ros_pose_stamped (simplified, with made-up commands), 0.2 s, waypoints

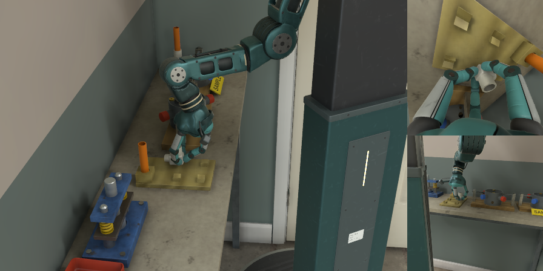R 101 358 35, 13 20 -97, 55 80 24, 14, tips 0 -1 150, 20 11 151, -19 11 151. Base. Camera -1032 758 812, 80 -32 -51, -39 -92 -3
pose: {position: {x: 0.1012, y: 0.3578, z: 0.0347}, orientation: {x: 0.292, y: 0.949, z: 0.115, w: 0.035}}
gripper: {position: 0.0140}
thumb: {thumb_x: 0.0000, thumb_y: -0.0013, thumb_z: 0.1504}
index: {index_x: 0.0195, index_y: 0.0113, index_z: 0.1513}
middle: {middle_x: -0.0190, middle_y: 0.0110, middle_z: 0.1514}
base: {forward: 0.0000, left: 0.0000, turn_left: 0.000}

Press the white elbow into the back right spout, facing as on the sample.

pose: {position: {x: 0.1013, y: 0.3581, z: 0.0438}, orientation: {x: 0.291, y: 0.948, z: 0.120, w: 0.036}}
gripper: {position: 0.0141}
thumb: {thumb_x: 0.0000, thumb_y: 0.0201, thumb_z: 0.1343}
index: {index_x: -0.0113, index_y: -0.0063, index_z: 0.1294}
middle: {middle_x: 0.0119, middle_y: -0.0064, middle_z: 0.1292}
